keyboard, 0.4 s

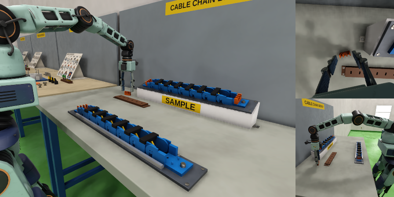R -134 234 1117, 0 100 0, 89 0 -45, 60. Base. Camera 282, 1 26 97, 100 -2 0

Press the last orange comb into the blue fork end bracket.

> d1 f16 x8
